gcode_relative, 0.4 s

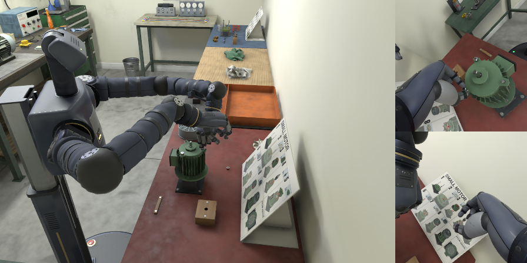R 543 -220 314, 35 0 -94, 92 18 34, 7, tips 15 31 124, 15 63 125, 6 43 74, -10 40 66, -22 39 60. L 515 -73 187, -1 0 -100, 56 83 0, 2, tips 16 -34 124, 16 -56 126, 6 -45 63, -10 -43 55, -22 -42 51. Base. Camera 299 -1021 873, 17 83 -54, 98 -21 -1

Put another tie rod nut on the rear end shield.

T1 G91 G1 X0.0 Y0.0 Z0.0 A0.0 B0.0 C0.0 S7.3
T2 G91 G1 X0.4 Y0.8 Z0.2 A-0.1 B0.1 C-0.8 S4.5
T2 M100 (thumb) -0.3 12.9 3.1
T2 M100 (index) -2.0 -10.8 3.1
